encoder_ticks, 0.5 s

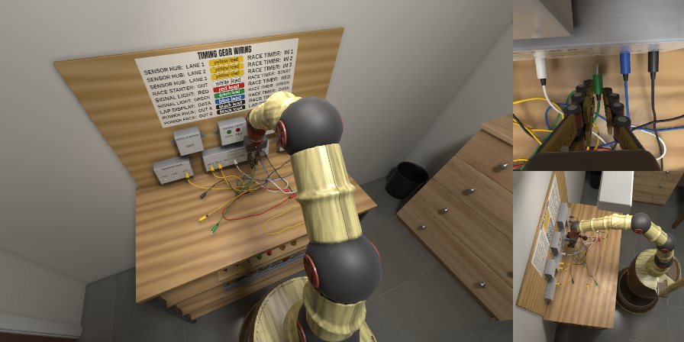R joints 7 18 27 81 2 43 -8, 694 -81 74, 18 0 -98, -1 -100 0, 12. Torso joints 66. Base. Head -22 48. Camera 51 161 776, 62 -25 -74, -37 -93 0
2133,2250,2355,2973,2066,2542,1960,12,66,0,0,2048,1801,2592

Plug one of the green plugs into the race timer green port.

2133,2272,2344,2949,2069,2565,1955,0,66,0,0,2048,1803,2592
